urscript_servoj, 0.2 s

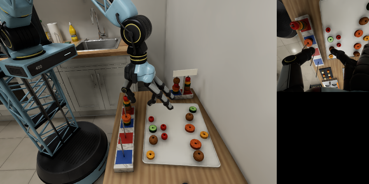R joints 11 40 8 100 -8 41 -3, 738 -63 177, -1 0 -100, 100 6 -1, 50, tips 0 -38 176, 30 125 157, 0 36 178, -30 123 158. Torso joints 579. Camera 922 -511 546, -33 76 -56, 93 35 -7
servoj([0.1990, 0.6951, 0.1424, 1.7434, -0.1343, 0.7235, -0.0459])
rq_move(172)
set_thumb([0.000, -0.038, 0.176])
set_index([0.030, 0.125, 0.157])
set_middle([0.000, 0.036, 0.178])
set_ring([-0.030, 0.123, 0.158])
set_torso([0.579])

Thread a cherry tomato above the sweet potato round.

servoj([0.1355, 0.8027, 0.0872, 1.6180, -0.0954, 0.7295, 0.1127])
set_thumb([0.000, -0.037, 0.176])
set_index([0.030, 0.124, 0.158])
set_middle([0.000, 0.035, 0.178])
set_ring([-0.030, 0.124, 0.157])
